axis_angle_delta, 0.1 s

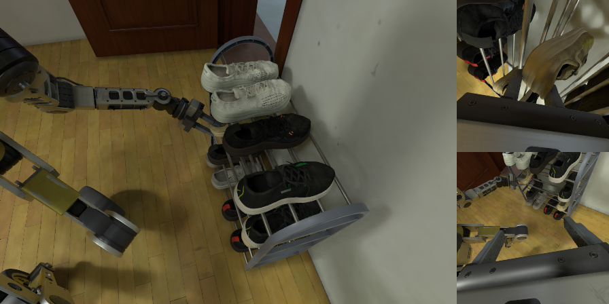R 346 -41 782, -7 77 -63, 100 3 -7, 110. L 235 572 411, 85 24 -47, 37 38 85, 36. Camera 514 117 1108, -23 48 -85, 88 48 4

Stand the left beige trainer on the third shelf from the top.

right position: 0.0 0.0 0.0
left position: 0.0 0.0 0.1; rotation: 0.29 -0.96 0.06 0.7; gripper: 2.7
